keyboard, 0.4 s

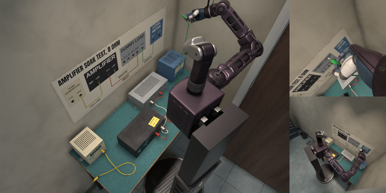R 208 597 1027, -91 33 -26, -12 38 92, 1, tips 15 28 91, 15 47 92, 5 37 53, -8 36 47, -18 35 43. Base. Camera 1234, -1 78 63, 100 2 0

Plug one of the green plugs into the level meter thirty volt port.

> f45 x1
